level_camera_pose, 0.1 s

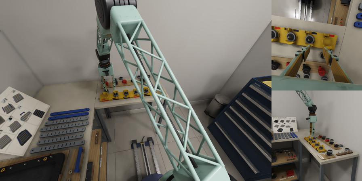R -251 681 782, 0 100 -1, -99 0 -17, 61. Base. Camera 780, 0 68 74, 100 0 0
R437670446500600499401500483061 B500500500

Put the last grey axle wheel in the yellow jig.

R426671452500600500401500483061
